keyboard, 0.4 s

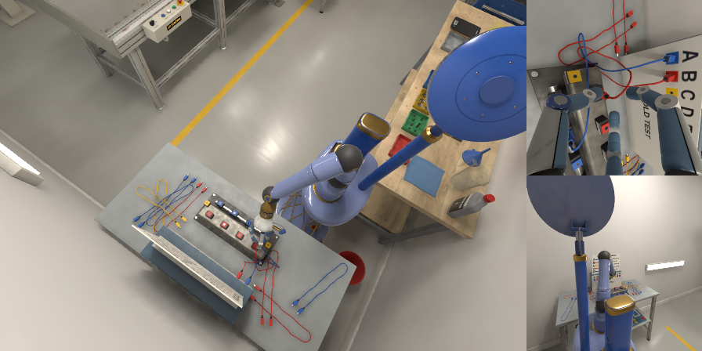R 67 1129 142, -14 77 -62, -89 -37 -26, 40, tips 0 -28 147, 24 14 147, -25 14 147. Base. Camera 1315, 7 92 38, 100 -7 0

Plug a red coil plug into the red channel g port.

> d15 r5 s69 k5 e18 l16
